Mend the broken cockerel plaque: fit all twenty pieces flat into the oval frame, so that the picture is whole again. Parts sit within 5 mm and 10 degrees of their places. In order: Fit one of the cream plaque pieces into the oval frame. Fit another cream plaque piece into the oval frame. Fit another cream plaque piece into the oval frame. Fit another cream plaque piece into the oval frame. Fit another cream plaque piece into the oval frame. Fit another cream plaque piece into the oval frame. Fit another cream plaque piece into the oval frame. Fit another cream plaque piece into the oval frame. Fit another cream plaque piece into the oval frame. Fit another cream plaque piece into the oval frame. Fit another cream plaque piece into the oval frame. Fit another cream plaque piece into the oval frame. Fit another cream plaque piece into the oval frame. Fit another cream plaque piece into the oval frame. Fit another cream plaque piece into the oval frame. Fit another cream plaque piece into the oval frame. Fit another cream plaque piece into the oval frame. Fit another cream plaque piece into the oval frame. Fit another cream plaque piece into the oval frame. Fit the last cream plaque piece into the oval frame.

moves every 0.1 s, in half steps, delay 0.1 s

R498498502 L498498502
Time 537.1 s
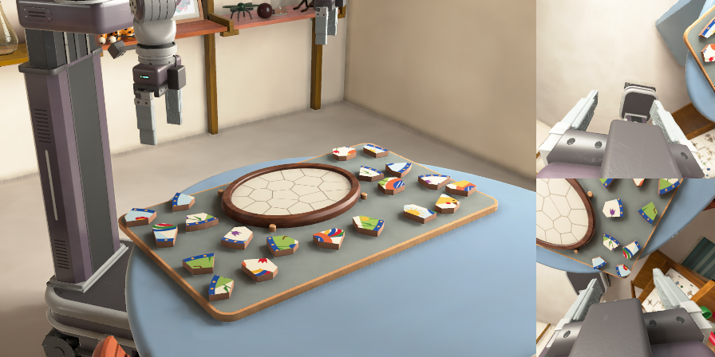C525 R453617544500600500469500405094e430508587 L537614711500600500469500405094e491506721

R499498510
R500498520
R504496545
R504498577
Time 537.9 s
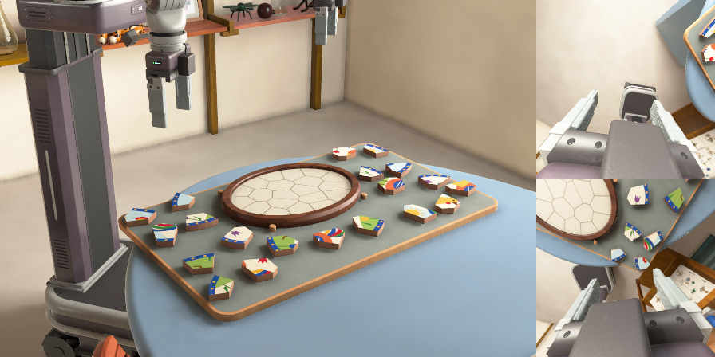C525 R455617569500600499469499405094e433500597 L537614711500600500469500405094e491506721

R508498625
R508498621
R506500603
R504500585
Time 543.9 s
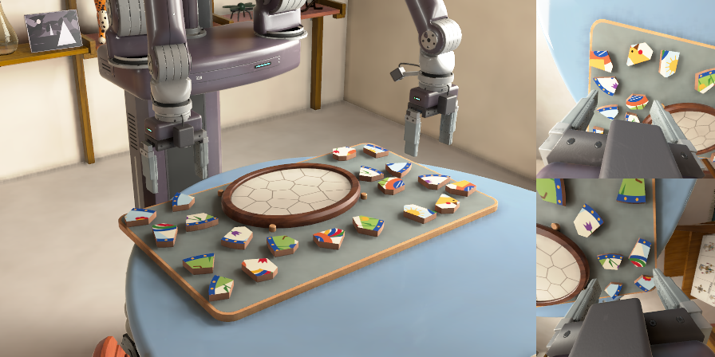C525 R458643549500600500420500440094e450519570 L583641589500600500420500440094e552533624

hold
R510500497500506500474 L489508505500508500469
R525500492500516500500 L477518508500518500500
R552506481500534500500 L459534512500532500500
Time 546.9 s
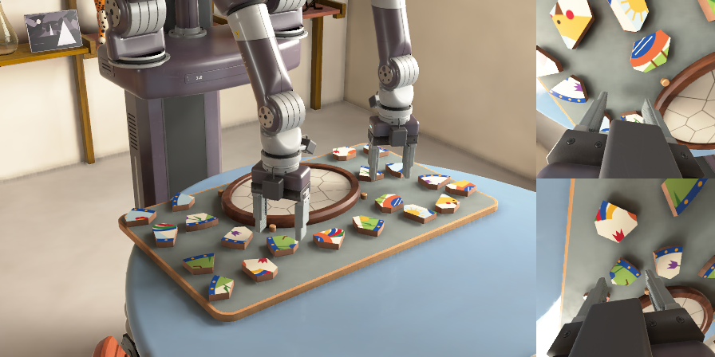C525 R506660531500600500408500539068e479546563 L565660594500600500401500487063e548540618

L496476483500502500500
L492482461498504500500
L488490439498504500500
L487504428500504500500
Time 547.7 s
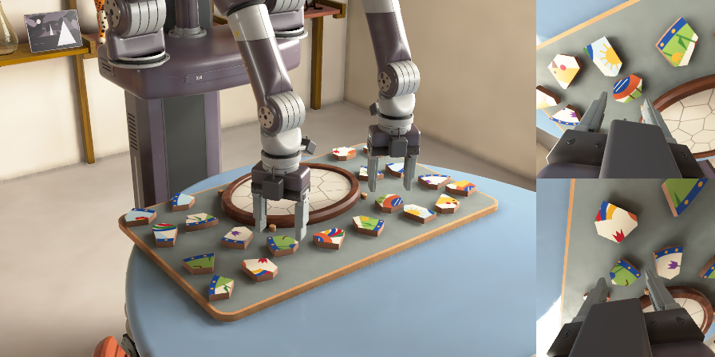C525 R506660531500600500408500539068e479546563 L562658575500600500400500491063e543544611

L498502496
L500500500
hold
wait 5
L498502502498498500500
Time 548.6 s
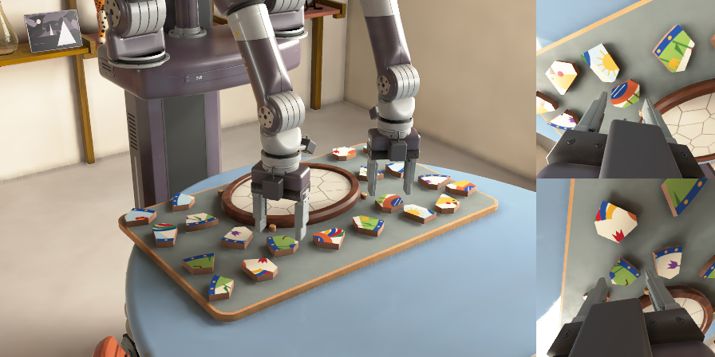C525 R506660531500600500408500539068e479546563 L562659573500600500400500492063e543546610

L498506502
L500510500500498500500
L500514500500498500500
L498518502
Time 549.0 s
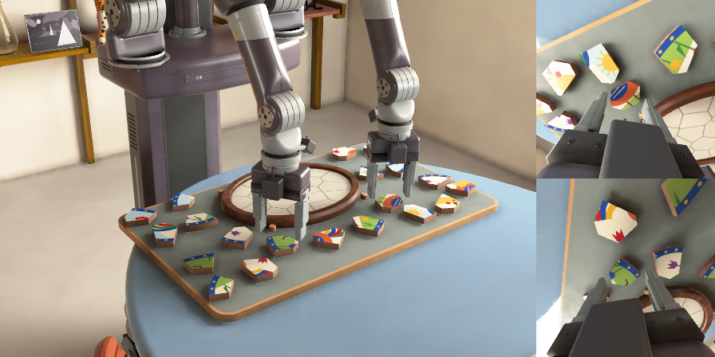C525 R506660531500600500408500539068e479546563 L562661573500600499400500490063e543547609

L498518502
L498512500
L500506500
L500502502
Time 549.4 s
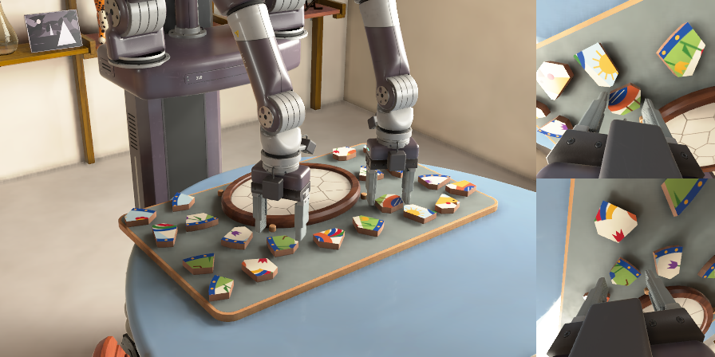C525 R506660531500600500408500539068e479546563 L562664573500600499401500490063e543550608

hold
hold
L498498502500500500482
hold
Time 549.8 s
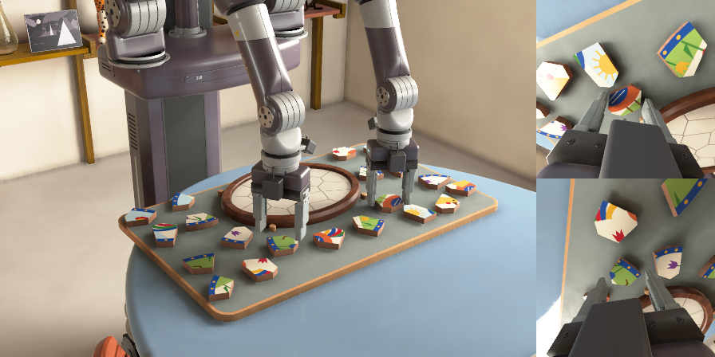C525 R506660531500600500408500539068e479546563 L562665573500600499401500490063e543550608

hold
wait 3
L500490500
L500478502
L494464503
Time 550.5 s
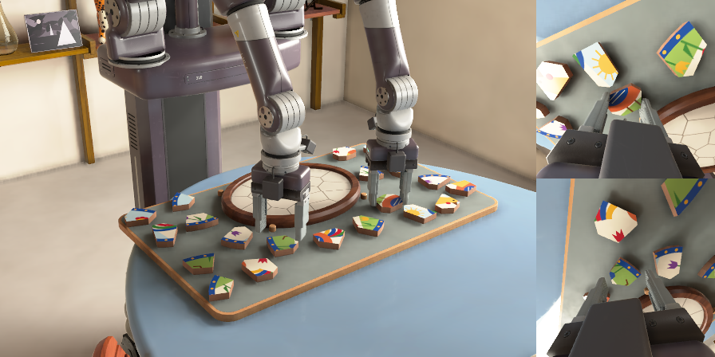C525 R506660531500600500408500539068e479546563 L562664573500600499401500490054e543550608

L481458506500504500500
L452460513500512500500
L421468524500520500500
L390480535500528500500
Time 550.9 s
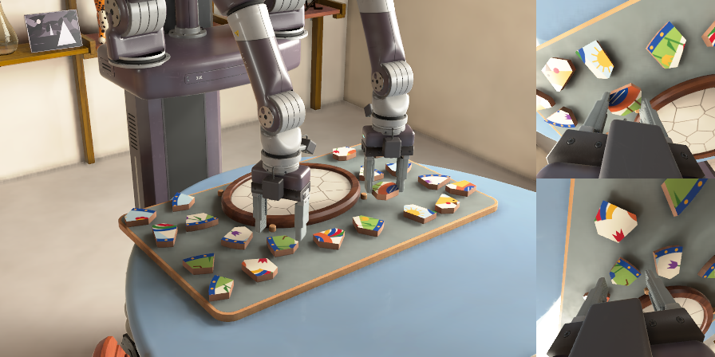C525 R506660531500600500408500539068e479546563 L557657575500600499400500494054e540542610

L371490542500534500500
L363496545502536500500
L363498543502536502500
L377500540502532502500
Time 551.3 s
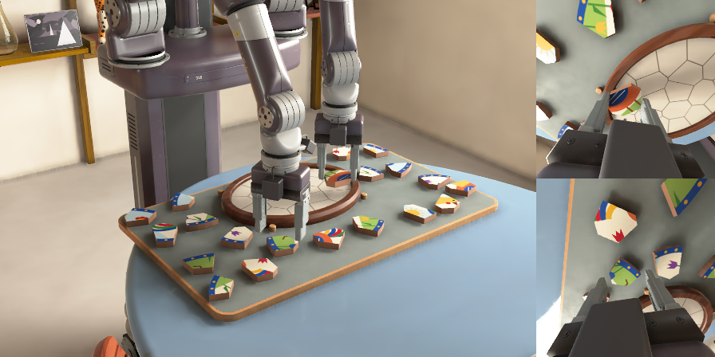C525 R506660531500600500408500539068e479546563 L532654582501600499401501516054e524534610

L394502536500528502500
L419506526500522502500
L444508521500516502500
L469506511
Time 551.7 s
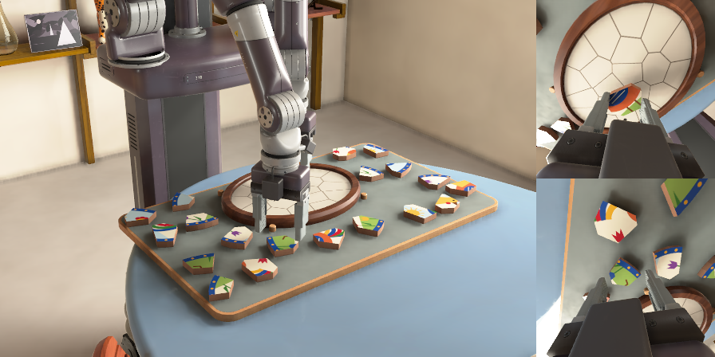C525 R506660531500600500408500539068e479546562 L510655589501600499407501536054e509532610

L487506505
L496504502500502500500
hold
L500500502
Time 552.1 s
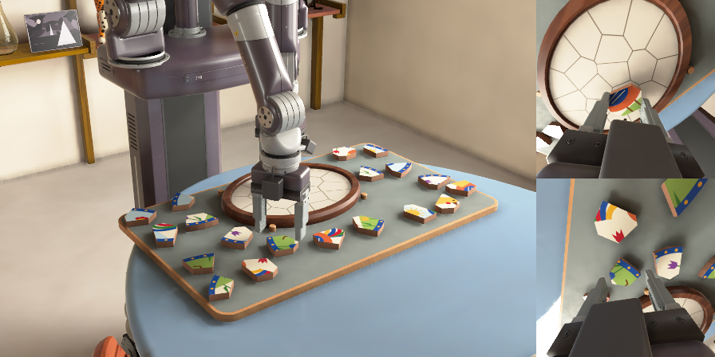C525 R506660531500600500408500539068e479546562 L506657591500600499408500539054e507533609

hold
L500498502
hold
R500500502
R500502502 L502500502
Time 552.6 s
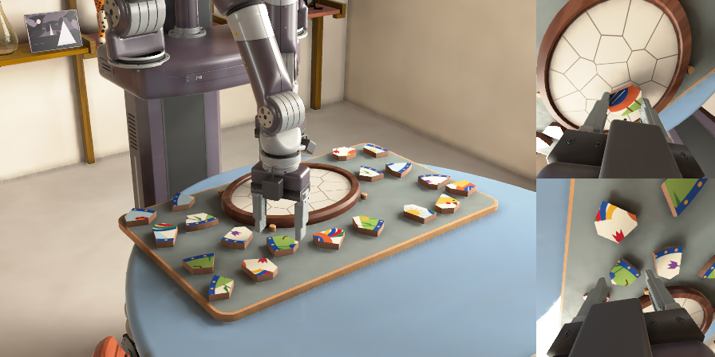C525 R506660531500600500408500539068e479546562 L506657591500600499408500539054e507533609

R500504502 L502502504
R500510502 L502504504
R500516502 L500508502
R500518502 L500510502
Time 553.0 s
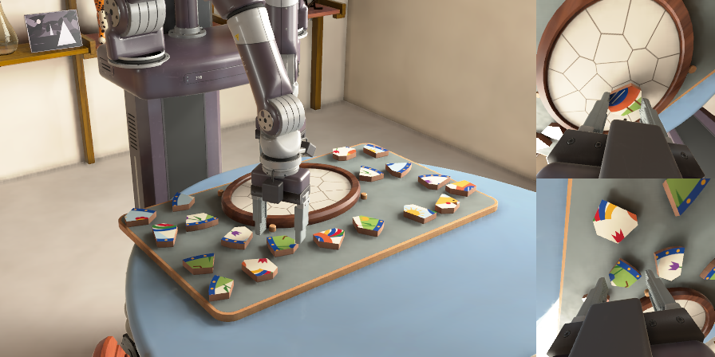C525 R506662531500600500408500539068e479548562 L506658591500600499408500539054e507533609

R500516500 L500512502
R500512500 L500512502
R498508502 L500510500
L500506502
